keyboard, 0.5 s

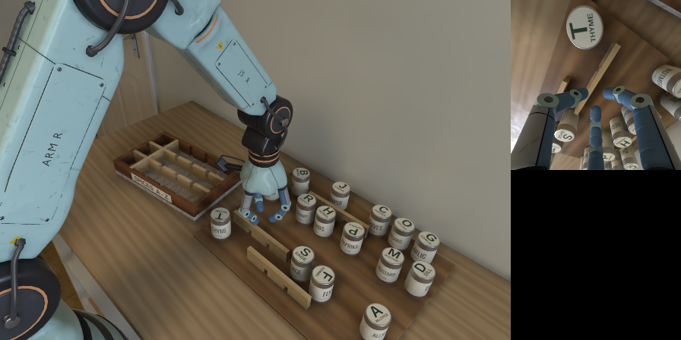R 23 589 594, 1 100 1, 73 -1 69, 27, tips 0 -22 146, 18 10 147, -19 11 147. Base. Camera 678, 1 62 79, 100 -1 0

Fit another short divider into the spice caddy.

> d1 f21
